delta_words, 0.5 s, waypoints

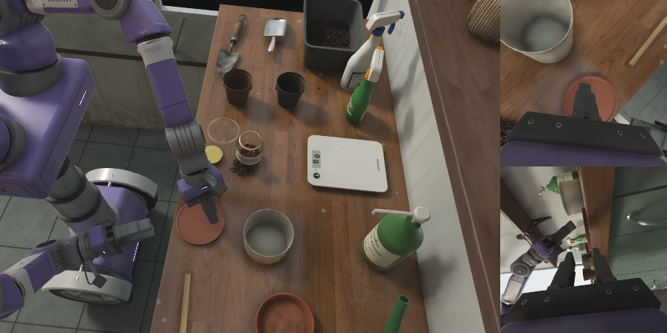R -207 844 325, 94 0 34, 0 100 0, 35. L -49 809 344, 23 89 -40, -87 1 -50, 0. Camera 862, 5 85 52, 100 -5 0

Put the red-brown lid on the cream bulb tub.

R right 0 L left 1 down 33 near 1
